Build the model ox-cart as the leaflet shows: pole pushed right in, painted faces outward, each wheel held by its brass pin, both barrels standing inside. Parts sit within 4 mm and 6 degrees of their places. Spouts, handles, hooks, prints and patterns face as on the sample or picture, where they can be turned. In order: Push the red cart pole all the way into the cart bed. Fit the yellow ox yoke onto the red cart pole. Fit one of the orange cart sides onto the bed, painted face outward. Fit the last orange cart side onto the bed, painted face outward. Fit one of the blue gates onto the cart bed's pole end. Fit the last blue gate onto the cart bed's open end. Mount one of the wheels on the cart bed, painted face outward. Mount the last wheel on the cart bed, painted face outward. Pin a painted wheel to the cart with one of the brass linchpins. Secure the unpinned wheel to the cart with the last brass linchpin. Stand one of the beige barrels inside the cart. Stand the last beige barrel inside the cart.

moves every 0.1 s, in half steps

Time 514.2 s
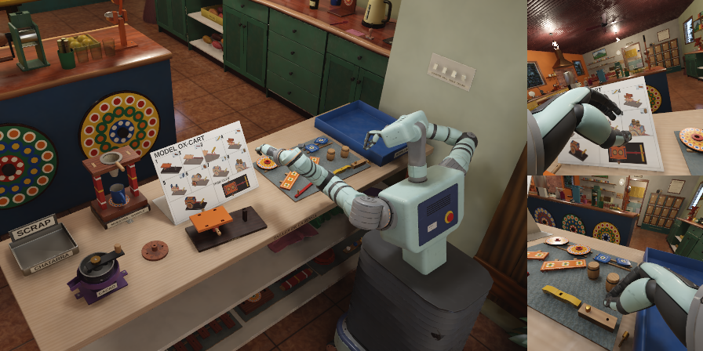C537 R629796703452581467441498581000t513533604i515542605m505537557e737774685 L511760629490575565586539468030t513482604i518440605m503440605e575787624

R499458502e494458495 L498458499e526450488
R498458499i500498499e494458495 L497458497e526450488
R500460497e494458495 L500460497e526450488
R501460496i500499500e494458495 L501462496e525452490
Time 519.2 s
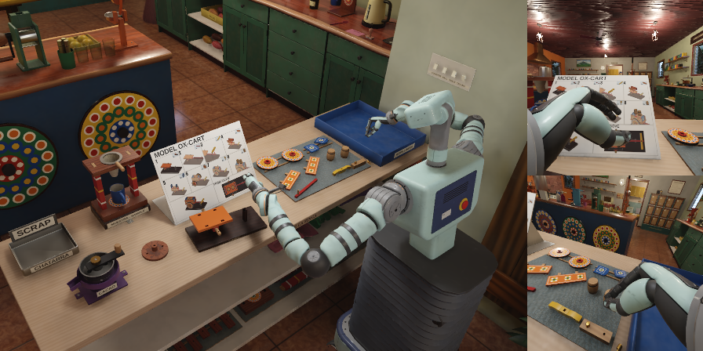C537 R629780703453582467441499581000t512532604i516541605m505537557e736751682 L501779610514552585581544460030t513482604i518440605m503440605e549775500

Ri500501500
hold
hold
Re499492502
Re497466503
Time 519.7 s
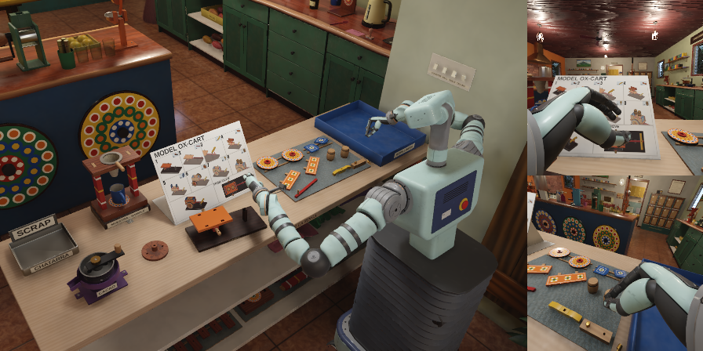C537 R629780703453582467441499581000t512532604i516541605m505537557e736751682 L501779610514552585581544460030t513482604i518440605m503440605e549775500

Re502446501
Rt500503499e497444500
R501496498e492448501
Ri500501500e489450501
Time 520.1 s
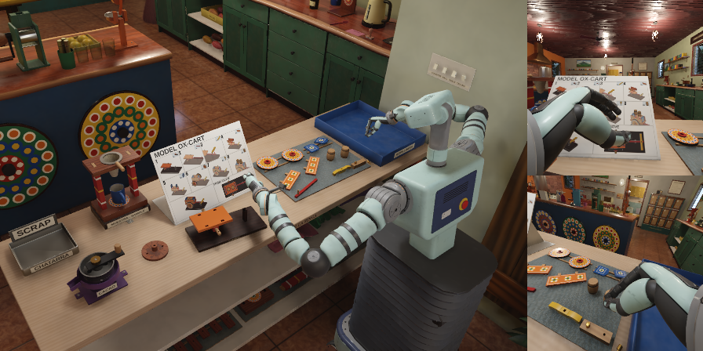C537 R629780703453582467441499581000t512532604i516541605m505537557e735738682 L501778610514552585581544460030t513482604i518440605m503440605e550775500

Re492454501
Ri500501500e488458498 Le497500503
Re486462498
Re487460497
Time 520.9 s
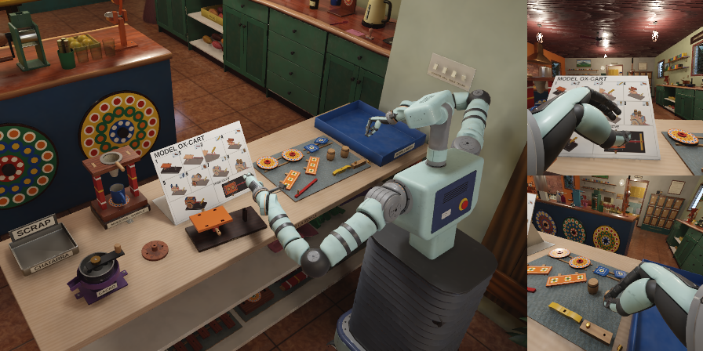C537 R628779704452581467441499581000t512532604i516541605m505537557e730720680 L501779610514552585581544460030t513482604i518440605m503440605e549775500

Re489490501
Ri500501500
hold
R504498498
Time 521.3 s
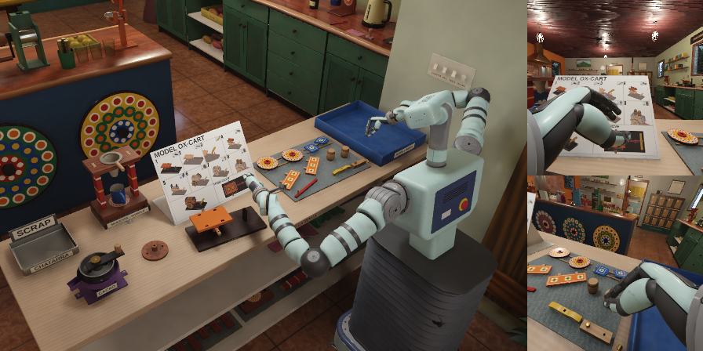C537 R629780704453582467441499581000t512532604i516541605m505537557e730718680 L501779610514552585581544460030t513482604i518440605m503440605e549775500

R504496498
R504490498502502494500t500497499i499507501m500500501
R507484501506504487500t500486500i500520502m500500503
R510492503510508479500t500479500i499526502m500500505
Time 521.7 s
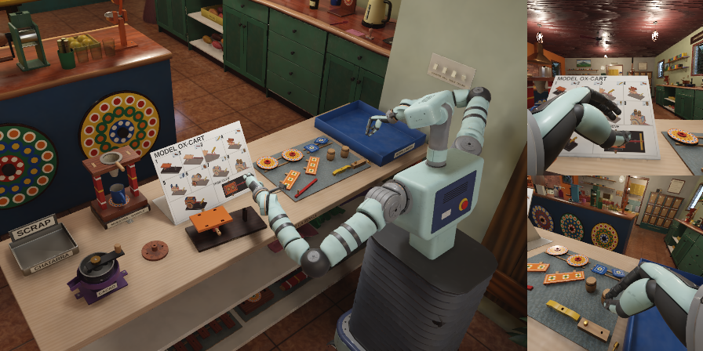C537 R630778704456585469443500582001t512528604i515546606m505537558e730717679 L501779610514552585581544460030t513482604i518440605m503440605e549775500

R513508503512510474500i498523499
R512524502515510470500t500490500i498512498
R510536501514512468500
R507540501517512467500
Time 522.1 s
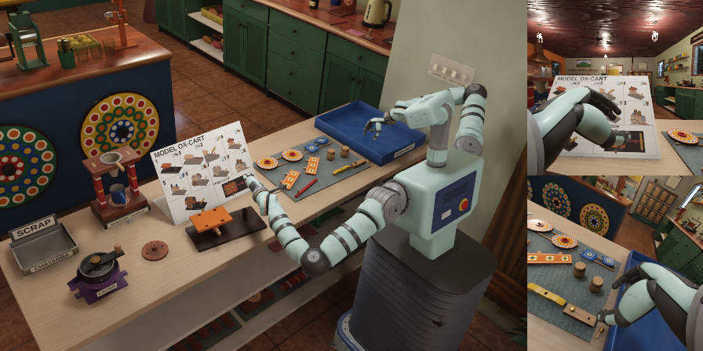C537 R632784705474595481450504586028t512511604i513567605m505537562e724714681 L501779610514552585581544460030t513482604i518440605m503440605e549775500

R506544500517512467500t500501500i499499500e436486514
R507546498517512467500
R507546498517510467500
R506548500514510468500
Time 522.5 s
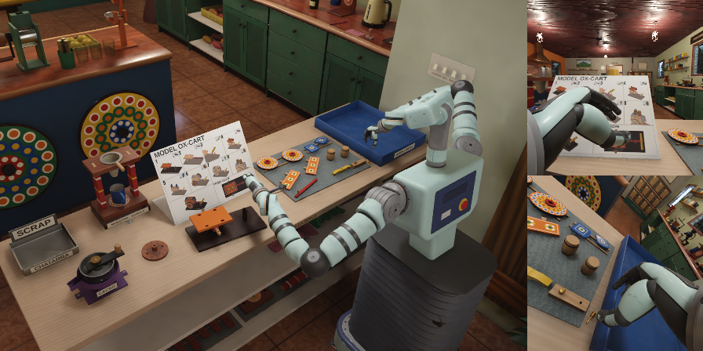C537 R634795706498600495458503591027t512512604i513566605m505537562e709712683 L501779610514552585581544460030t513482604i518440605m503440605e549775500

R506550500514512468500
R507552498516512469500t500501501i500499500
R507554498516510469500
R508546499512508474500
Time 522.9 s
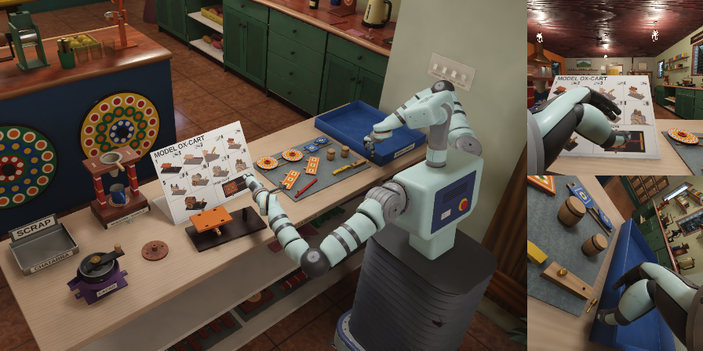C537 R636807706522597506467502594026t512513605i513566605m505537562e690714685 L501779610514552585581544460030t513482604i518440605m503440605e549775499

R508534499508506481500
R506520500506504490500
R504510498504502495500
R504504498
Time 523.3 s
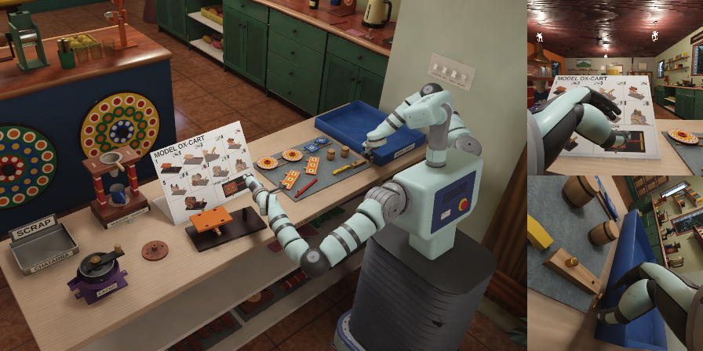C537 R637812706532594510471500596025t512513605i513566605m505537562e682717684 L501779610514552585581544460030t513482604i518440605m503440605e549775499

R503500500
R503498500500500500500
hold
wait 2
R503496503
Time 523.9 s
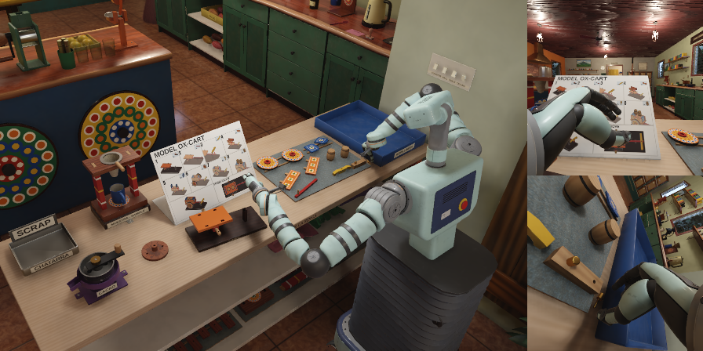C537 R637813706532594510471500596025t512513605i513566605m505537562e682717684 L501779610514552585581544460030t513482604i518440605m503440605e549775499

hold
hold
hold
R504510501498502499500
R509522502498504499500
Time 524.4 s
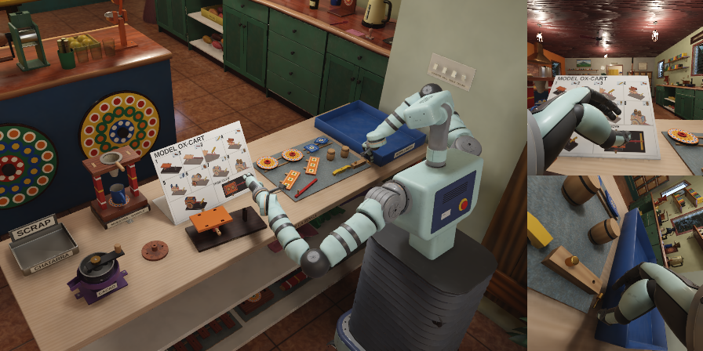C537 R637814707533594509471501596025t512513605i513566605m505537562e681718684 L501779610514551585581544460030t513482604i518440605m503440605e549775499

R510526503498504499500
R509526502
R507520501
R506512500
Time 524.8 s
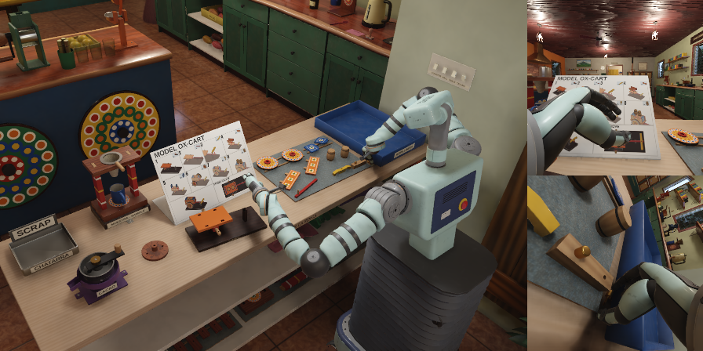C537 R639820707534594508473502596025t512513605i513566605m505537562e680722685 L501779610514552585581544460030t513482604i518440605m503440605e549775499

R503504500
R503500500t501500499
Rt502500499
hold
Rt501503500i500497500
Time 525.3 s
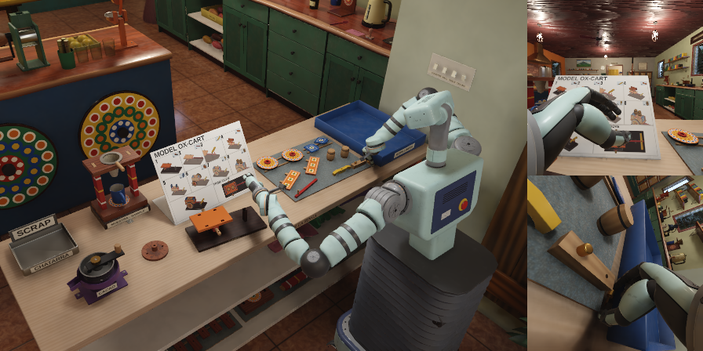C537 R639820707534594508473501596025t512513604i512565605m505537562e680722685 L501779610514552585581544460030t513482604i518440605m503440605e549775499

hold
R503500503t501505500i501494499m500500498
Rt501505500m500500497
Rt501505500i501494500
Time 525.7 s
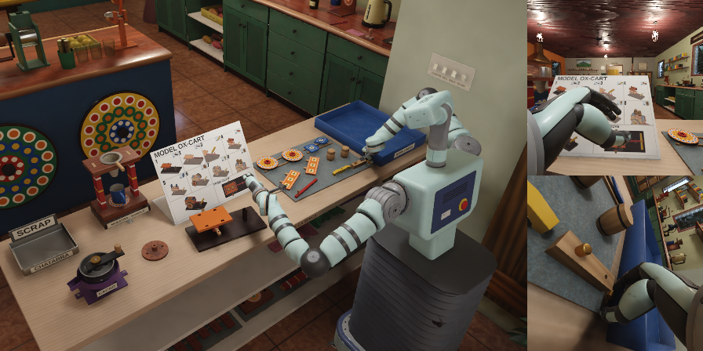C537 R639821708534594508473501596019t512517604i513562605m505537561e680723686 L501779610514552585581544460030t513482604i518440605m503440605e549775499

Ri501495500m500500497
Rt501503500i501495500m500500497
Rt500497500i500501500m500500503
Rt500496500
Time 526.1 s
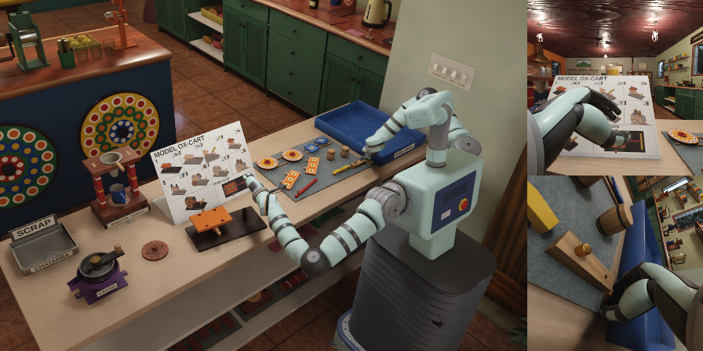C537 R639820708534594508473501596017t513519604i513561605m505536560e680723685 L501779610514552585581544460030t513482604i518440605m503440605e549775499

hold
hold
Rt500503500i500499500
Rt500505500i500496500
hold
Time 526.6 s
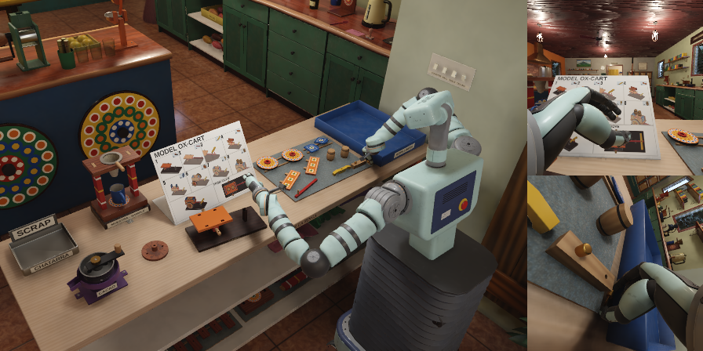C537 R639821708534594508473501596019t513518604i513561605m505537562e680723685 L501779610514552585581544460030t513482604i518440605m503440605e549775499

Rt500504500i500496500
Rt500501500i500499500
Rt501503499i501496499m500500499
Rm500500497
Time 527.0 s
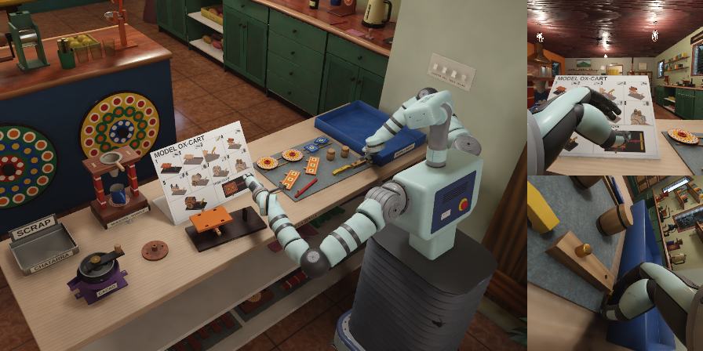C537 R639820708534594508473501596016t513520604i512561605m505537562e680723685 L501779610514551585581544460030t513482604i518440605m503440605e549775499

R503496497t500504499i501495499
R503490497m500500497
R503482500
R503478500i500499500
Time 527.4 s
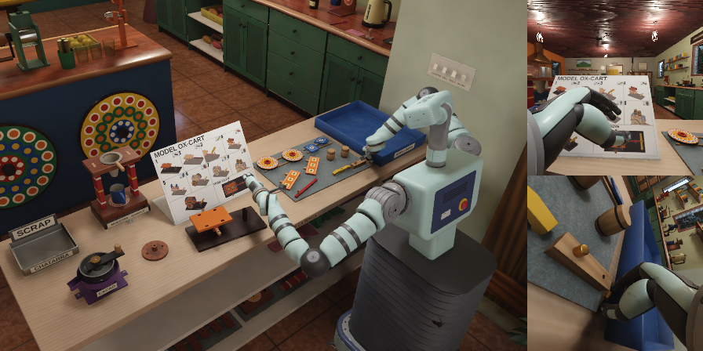C537 R639819708534594508473502596010t513523604i513556604m505537558e681721685 L501779610514552585581544460030t513482604i518440605m503440605e549775499

R501478498m500500499
R503478500t500501501i499499501m500500504
R503476500t500502501
R503476500i500498501m500500504
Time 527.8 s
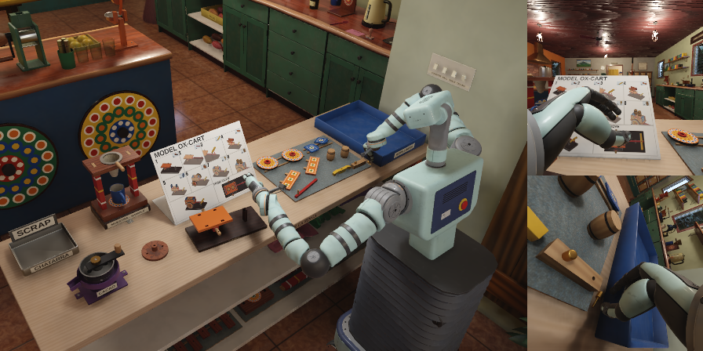C537 R639815708534594508473502596010t513524604i513556605m505536560e682718685 L501779610514552585581544460030t513482604i518440605m503440605e549775499

R503482500t500504500i500496500
R503488500t500504500i501495500
Rt500504500i501494500
Rt500504500i501495500
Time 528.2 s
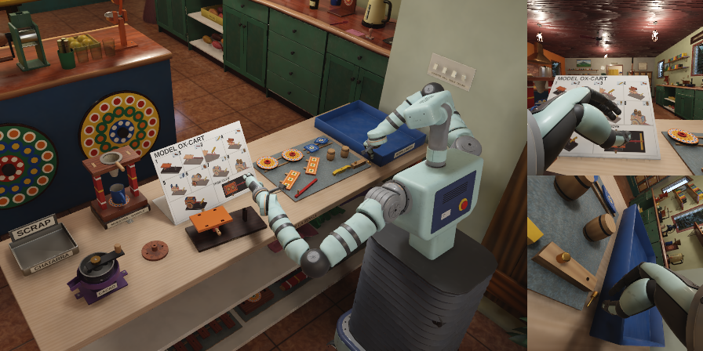C537 R639812707534594508473502596003t513528604i513551606m505536562e683716684 L501779610514552585581544460030t513482604i518440605m503440605e549775499

Rt500504500i500495500
Rt500504500i500495500
Rt499504500i500495500
Rt500497500i500501500
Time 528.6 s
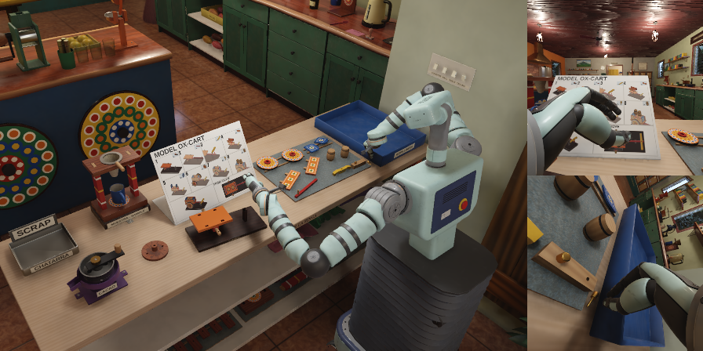C537 R639812708534594508473502596000t513533604i514546606m505536562e683716684 L501779610514552585581544460030t513482604i518440605m503440605e549775499

R503498500500496500500t500490500i499510499
R503500500500492500500i499510499
R504504501502492501500
R504504501502490501500
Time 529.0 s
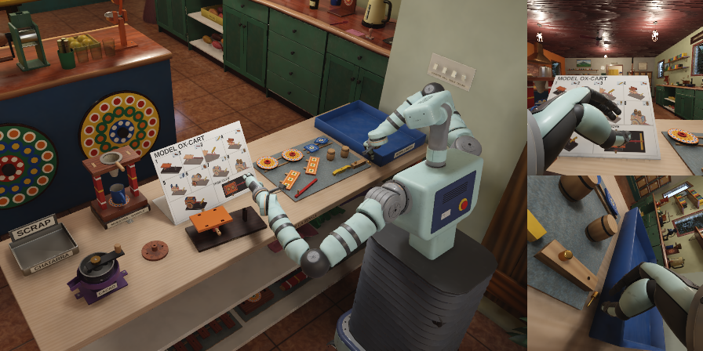C537 R639813708533594510469501595009t513524604i513554605m505537562e684717684 L501779610514552585581544460030t513482604i518440605m503440605e549775499

R503504500500490500500
R504504501500490500500
R503504503502490501500
R504502501500490503500
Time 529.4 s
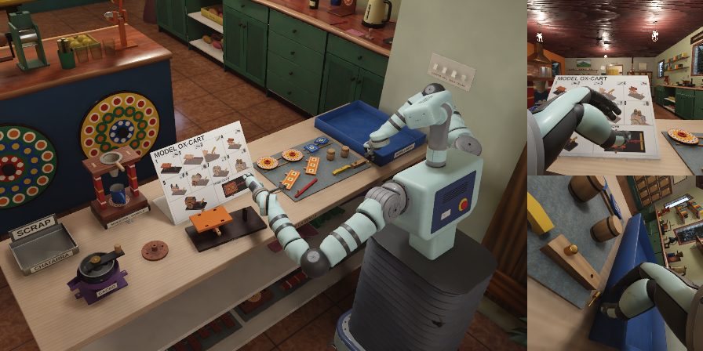C537 R639814708532594513461501592010t513523604i513555605m505537562e685717685 L501779610514552585581544460030t513482604i518440605m503440605e549775499

R504502501499490502500
R504504501500490500500
R504504501500490500500
R503504500500490500500
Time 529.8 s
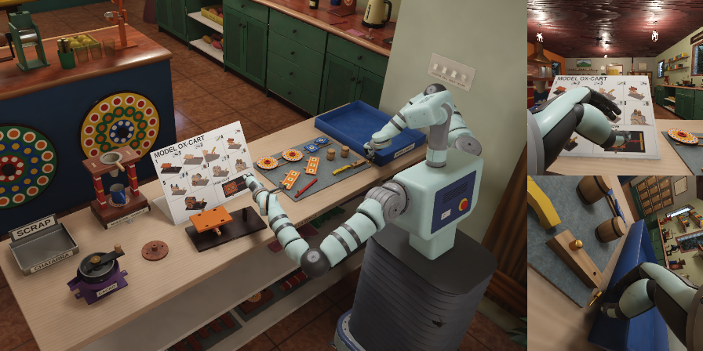C537 R640815709531594515454501589010t513523604i513555605m505537562e687718685 L501779610514552585581544460030t513482604i518440605m503440605e549775499

R502502501502490501500
R504504501502492501500
R504514501500494500500
R503522500
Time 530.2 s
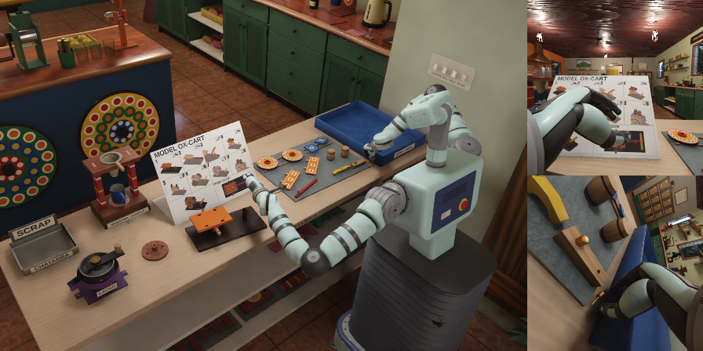C537 R640818709530594517449500586010t513523604i513555605m505537562e688719686 L501779610514552585581544460030t513482604i518440605m503440605e549775499

R501518498
R501510498
R503504500
hold
